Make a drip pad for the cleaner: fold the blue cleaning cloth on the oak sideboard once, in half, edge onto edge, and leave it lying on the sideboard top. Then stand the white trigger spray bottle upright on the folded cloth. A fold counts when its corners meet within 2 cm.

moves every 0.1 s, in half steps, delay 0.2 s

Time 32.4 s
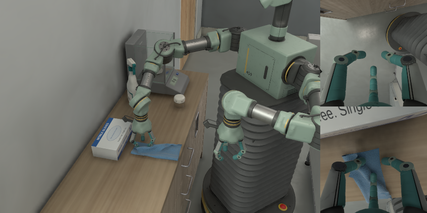C536 R477757528500600500582500557044t500470646i526515646m474515646e504666585 L561712463500600500492500600043t500529646i525485646m475485646e620653425

R502490498
R503484505
R502466508
R502452500
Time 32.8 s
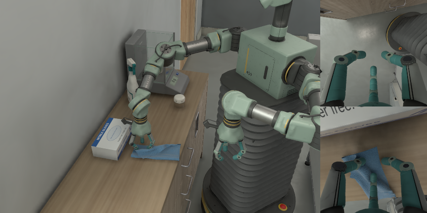C536 R476757524500600500582500557044t500470646i526515646m474515646e505667582 L561712463500600500492500600043t500529646i525485646m475485646e620653425

R509448465
R516456438
R516474440
hold
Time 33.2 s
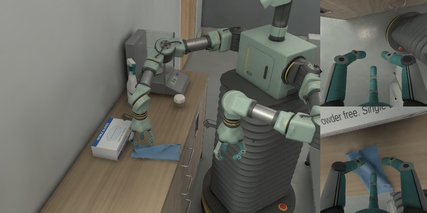C536 R477751523500600500582500557044t500470646i526515646m474515646e505663582 L561712463500600500492500600043t500529646i525485646m475485646e621653425

hold
hold
hold
hold
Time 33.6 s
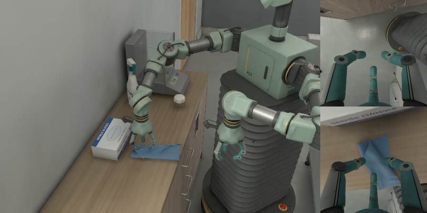C536 R478748515500600500582500557044t500470646i526515646m474515646e507662575 L561713463500600500492500600043t500529646i525485646m475485646e620653425

hold
R499496504
hold
hold
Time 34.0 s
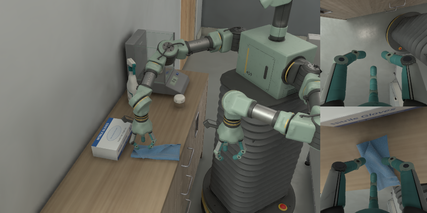C536 R478748516500600500582500557044t500470646i526515646m474515646e507662575 L561712463500600500492500600043t500529646i525485646m475485646e620653425

hold
hold
R498498511496498501500t500508500i493496500m506496500
R492500520494496499500t500512500i490494500m510494500
R486502529490494500500t500512500i490494500m510494500
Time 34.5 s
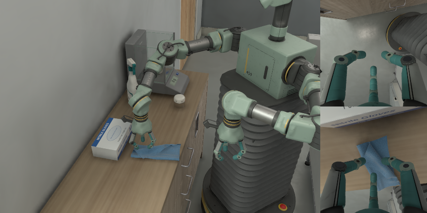C536 R478748516500600500582500557043t500471646i526515646m474515646e507662575 L561712463500600500492500600043t500529646i525485646m475485646e621653425

R484504534489492498500t500511500i490494500m510494500
R485506536487490498500t500504498i495497498m505497498
R484510534487490498500t500513494i484491491m516491491
R487514527487492498500t500501499i498499499m502499499
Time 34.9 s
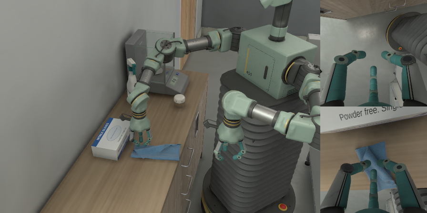C536 R475748520501600495580503560015t500486647i514508647m486508647e505662581 L561712463500600500492500600043t500529646i525485646m475485646e621653425

R492518520489492498500t500509496i488493494m512493494
R497518513491494498500t500510495i487492492m513493492
R498520509492494500500t500518488i478487482m522487482
R501520504t500494503i505503504m495503504
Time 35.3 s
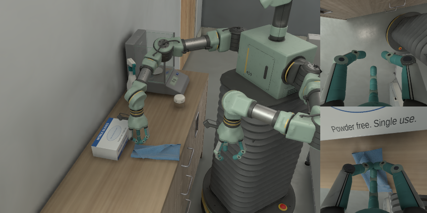C536 R473751524502599488576506564000t500492643i506503642m494503642e503665589 L561712463500600500492500600043t500529646i525485646m475485646e621653425

R502522502t500495503i503502503m496502503
R502522502t500494503i505503503m495503503
R502518502t500503499i496498498m504498498
R500510502t500501499i499499499m501500499
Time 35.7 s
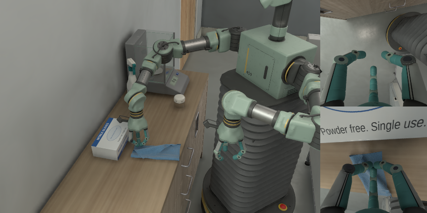C536 R473755524503599485575508565004t500488645i508504645m491504645e503668591 L561712463500600500492500600043t500529646i525485646m475485646e621653425

R502504502t500508497i490495495m510495495
Rt500512494i485492490m515492491
Rt500510494i486493491m514493491
Rt500496502i505503503m496503503
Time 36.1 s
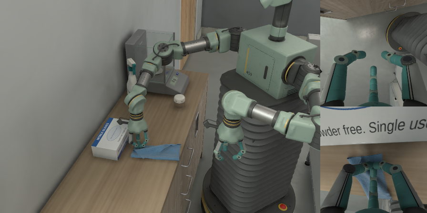C536 R473758524503599485575508566000t500491644i506503644m493503644e503670590 L561712463500600500492500600043t500529646i525485646m475485646e620653425

Rm494503503
Ri505503503m495503503
hold
R502502502
R502504500i500501500m500501500
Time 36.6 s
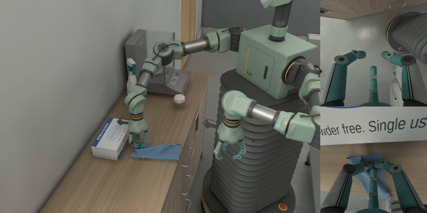C536 R473758524503599485575508566007t500488646i510505646m490505646e503670590 L561712463500600500492500600043t500529646i525485646m475485646e620653425

R502506500
R502506502
hold
hold
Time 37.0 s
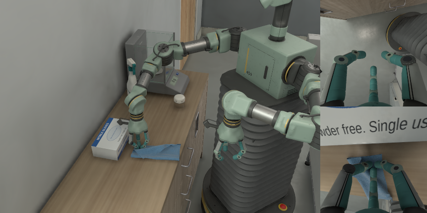C536 R473758524502599485575508565008t500488646i509505646m489506647e503671590 L561712463500600500492500600043t500529646i525485646m475485646e620653425

Ri503502502
hold
Ri504502503
Rt500495500i509505503m496502500
R505502503502500500500t500486500i518510503m489506500
R505500505t500479500i529516502m482510500
R506500507506500501500t500481500i533519501m482510500
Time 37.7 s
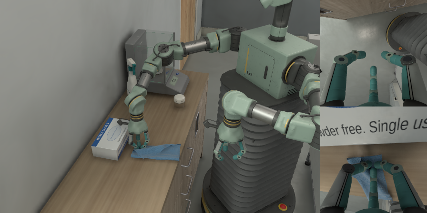C536 R473759524502599485575508566011t500485646i509506645m487507646e503671589 L561712463500600500492500600043t500529646i525485646m475485646e620653425

R504502509508500500500i531518500m488507500
R504504511508500500500i525515500
R504504511506500501500i519511500
R504502511504500501500t500501500i510506501m502499500
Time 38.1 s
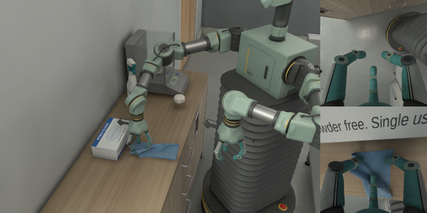C536 R473758524502599488575506566059t500464646i535520644m469518646e503670588 L561712463500600500492500600043t500529646i525485646m475485646e620653425

R504502509504500501500t500507499i491495502m509495498
R504502509t500514496i477487498m518490494
R506502507502500500500t500520493i468482492m525486488
R506500507502500500500t500513496i478488495m516491494
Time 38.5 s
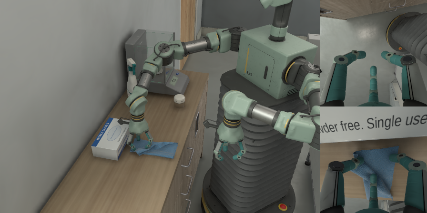C536 R473758526501600492575504566056t500468646i540523645m474515645e504669587 L561712463500600500492500600043t500529646i525485646m475485646e620653425

R506496507t500505500i493496499m504497500
R506496507502500502500t500499503i503502504m496502505
R506500507t500498503i505503504m495503505
R504502507502500502500t500498503i505503504m496502504
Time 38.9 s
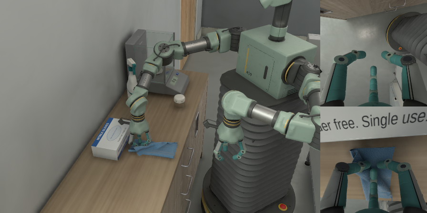C536 R474759527501600493575503566015t500483642i516509641m491505640e504669587 L561712463500600500492500600043t500529646i525485646m475485646e620653425

R504502507
R504502507502500500500m498501502
R503504505i503502502
Rm499501501
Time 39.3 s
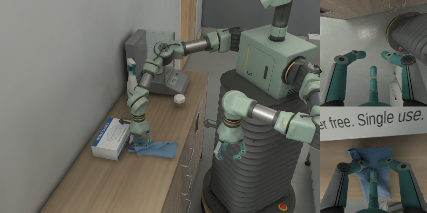C536 R474759527500600495575503566022t500480645i519511644m486508644e504669587 L561712463500600500492500600043t500529646i525485646m475485646e621653425

R503502504t500500501i504502502m499501501
Rt500499501
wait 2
R500498508485500497500t500498501i504503502m498501501
R498494509472500493500t500493501i507504502m492504501
R498494509t500487501i510506502m487508501
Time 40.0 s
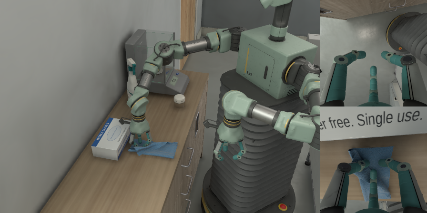C536 R474759527500600495575503566023t500481646i519511644m485509646e504669587 L561712463500600500492500600043t500529646i525485646m475485646e620653425

R499496504t500487500i511506502m487508500
R502498498500500500500i510506502
R503500495504502501500i509505502
R503500493506500501500i509505502
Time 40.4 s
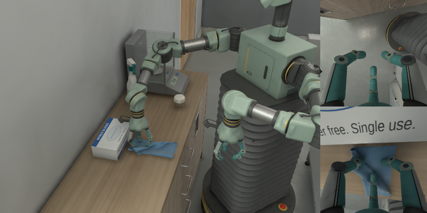C536 R474758528503599483575509566046t500467647i525515645m473516646e502670595 L561712463500600500492500600043t500529646i525485646m475485646e620653425

R503500495506500501500i509505502
R503500495504500501500i509504502
R503502495504500501500i508504502
R503502495i507503502
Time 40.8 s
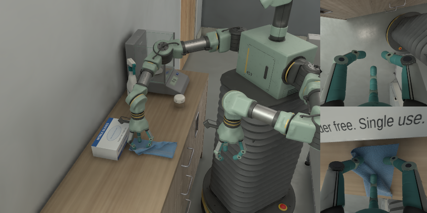C536 R474758526502599487575507566053t500465647i529517646m470518646e503669592 L561712463500600500492500600043t500529646i525485646m475485646e620653425

R503502495502500502500
Ri505502502
Ri504501502
Ri503500502
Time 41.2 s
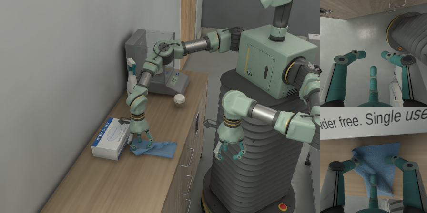C536 R474757525502599489575506566056t500465647i532519646m470518646e503669589 L561712463500600500492500600043t500529646i525485646m475485646e620653425

R503504504500500498500i502500501
Ri502499501
Ri501499501
hold
R502502502t500504500i497498500m503498500
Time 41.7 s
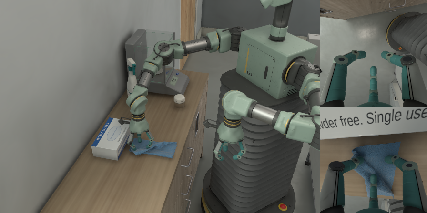C536 R474757525502599490575505566056t500465647i533519647m470518646e503669588 L561712463500600500492500600043t500529646i525485646m475485646e620653425

R502496502t500505500i495497500
R502484500498498500500t500505500m504498500
R503462495502490502500t500504500i495497499m504498500
R503444485507480503500t500501500i498499499m500499500
R506452460509470504500t500511496i485491494m513492495
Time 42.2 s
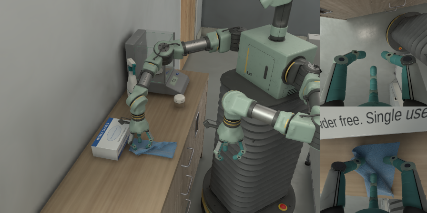C536 R474757525502599490575505566047t500470647i529517647m473516646e503669588 L561712463500600500492500600043t500529646i525485646m475485646e620653425

R507470435511466504500t500521491i474485487m525485487
R508490427511468504500t500522490i473485485m526485485
R507498435509474504500t500490504i510506505m490506505
R507500462507484503500
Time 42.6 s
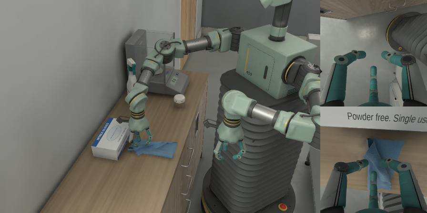C536 R474750521501600494566504575029t500478644i519511644m481511644e505664580 L561712463500600500492500600043t500529646i525485646m475485646e621653425

hold
hold
hold
hold
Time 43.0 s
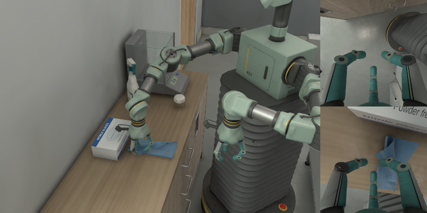C536 R475750510500600500554500584035t500474646i522512646m478512646e510667568 L561713463500600500492500600043t500529646i525485646m475485646e620653425

R495504505498486500500
R487510507498470500500
R483518508500458500500
R487522507500456500500
